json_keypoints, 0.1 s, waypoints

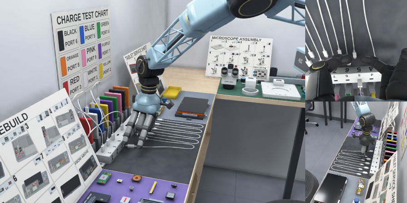R 743 5 33, 5 0 -100, 32 95 1, 21, tips 0 -23 157, 30 125 157, 0 21 160, -30 124 157. Base. Camera 640 1054 574, 7 -93 -36, -100 -8 1
{"arm": {"points": [737.3, 5.2, 153.3, 737.0, -14.6, 33.2, 749.8, 23.9, 33.7], "thumb": [0.0, -23.4, 157.5], "index": [30.3, 124.7, 156.9], "middle": [0.0, 20.6, 160.3], "ring": [-30.3, 124.5, 157.1]}, "base": [0.0, 0.0, 0.000]}

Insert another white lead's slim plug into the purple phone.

{"arm": {"points": [742.0, 5.6, 138.3, 742.0, -14.4, 18.2, 754.8, 24.5, 18.7], "thumb": [0.0, -23.5, 158.3], "index": [30.3, 125.1, 156.9], "middle": [0.0, 20.6, 160.6], "ring": [-30.3, 124.8, 156.8]}}
